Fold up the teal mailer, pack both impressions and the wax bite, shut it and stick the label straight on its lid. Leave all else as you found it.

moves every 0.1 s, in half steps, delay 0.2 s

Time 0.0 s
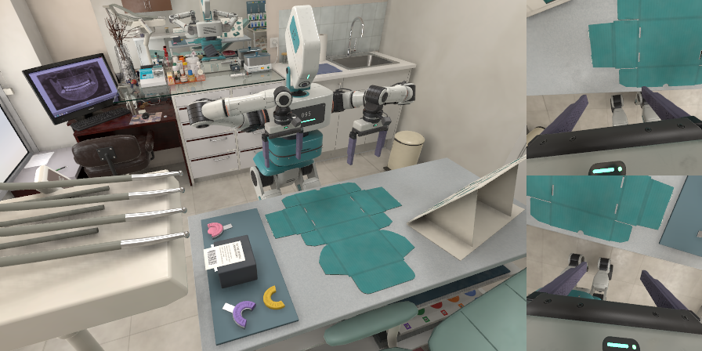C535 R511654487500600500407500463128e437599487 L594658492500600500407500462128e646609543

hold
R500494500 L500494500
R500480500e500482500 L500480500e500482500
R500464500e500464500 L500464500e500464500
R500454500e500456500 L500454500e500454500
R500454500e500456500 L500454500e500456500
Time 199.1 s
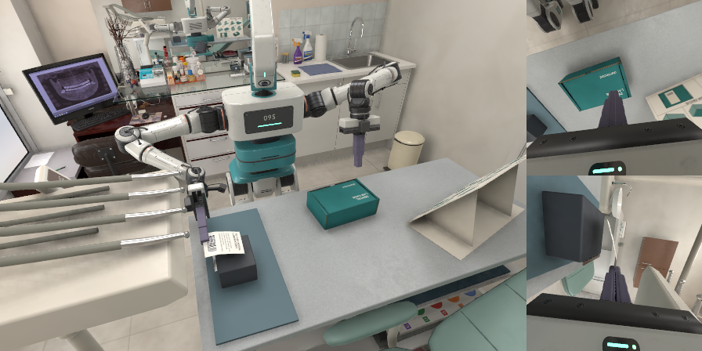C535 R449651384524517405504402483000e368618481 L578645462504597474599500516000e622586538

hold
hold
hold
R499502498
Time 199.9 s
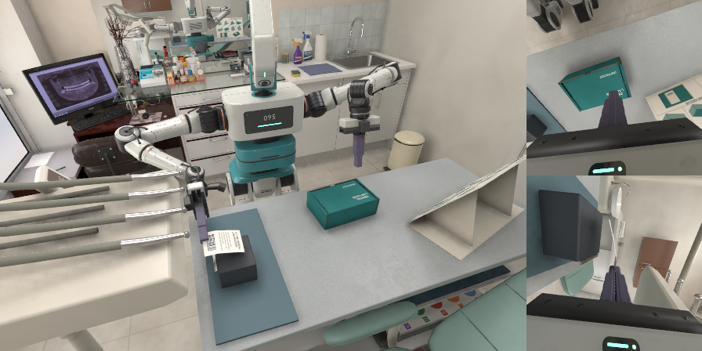C535 R449651384524517405504402483000e368618481 L578645462504597474599500516000e622586538

R600494494504466507500e529478459
R619496497504460509500
R619498506504460509500
R619496512504458507500
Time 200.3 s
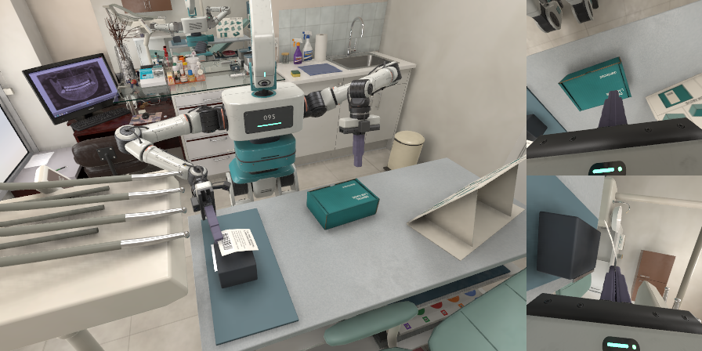C535 R463650383539520410511402483000e371615477 L578645462504597474599500516000e622586538

R618496516502458508500
R616502523502458506500e545476457
R615506529503458505500e550484456
R613508536503456505500e547490461
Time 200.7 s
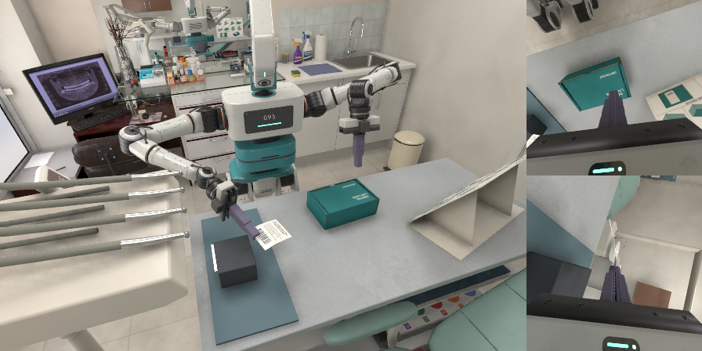C535 R489649386563525426521403485000e380611467 L578645462504597474599500516000e622586538

R611508543503456503500e550496462
R606504548501456502500e552504463
R605500553500456500500
R603500560501456498500
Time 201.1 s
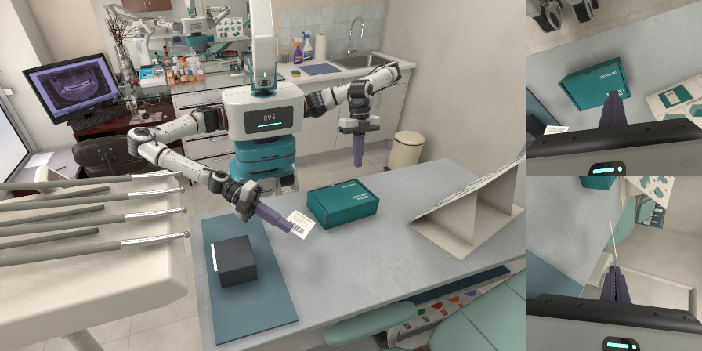C535 R510651393580529448528404491000e391609458 L578645462504597475599500516000e622586538

R600500565503456497500
R595502570503454495500
R590504575504454491500 L496502499
R585510579505454488500 L473508491
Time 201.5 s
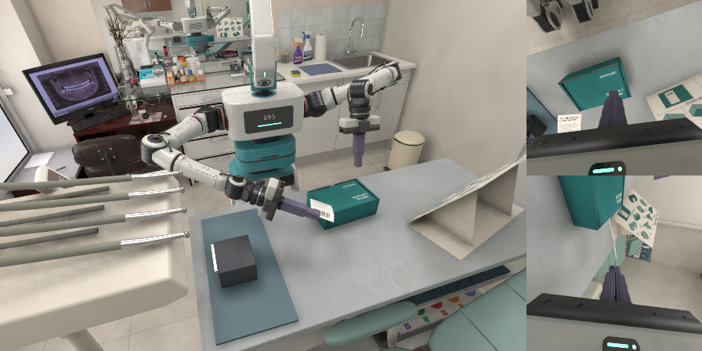C535 R536651407594528482529404500000e404612450 L578645462504597474599500516000e622586538

R580514582507454486500 L447512481
R575514588507454481500 L436514478
R566516586509458479500 L436518478
R540530556507474486500 L441526479e466472449
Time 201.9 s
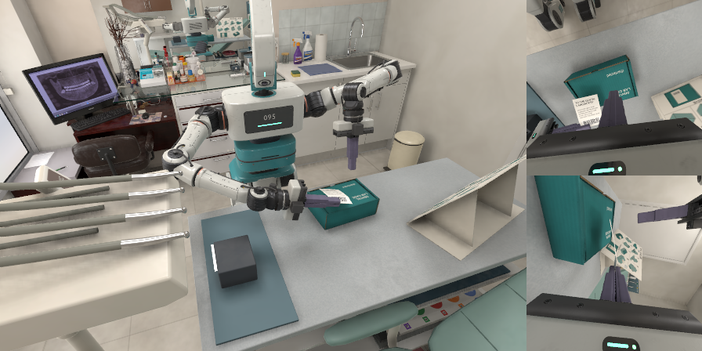C535 R554654425597519517519402505000e420624445 L570647459504597475599500516000e620583533

R511544520 L447536481
R499542502 L461550487
R499534502 L480556493
R501520502 L493538498
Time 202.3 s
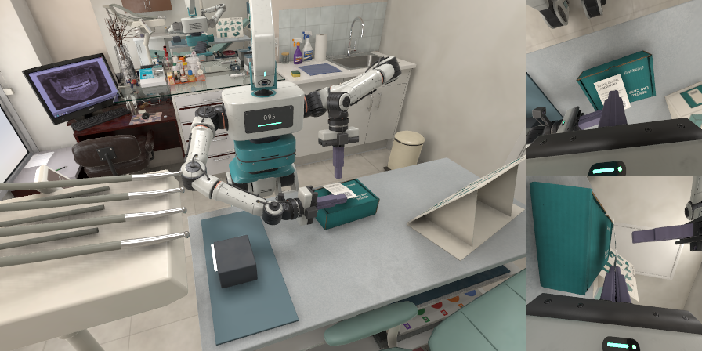C535 R561659435594510533510401503000e432636445 L559652455504597475599500516000e613577521

hold
L498500501
hold
L500504500
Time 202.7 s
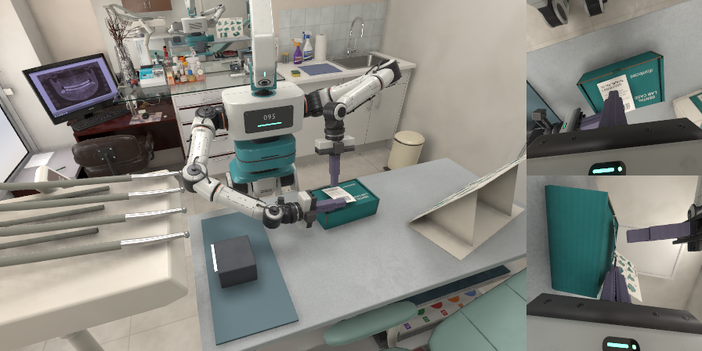C535 R561664435594510532510401503000e433639446 L557660454504597475599500516000e611579517

L502524499
L502544499
L500542500
L498530501
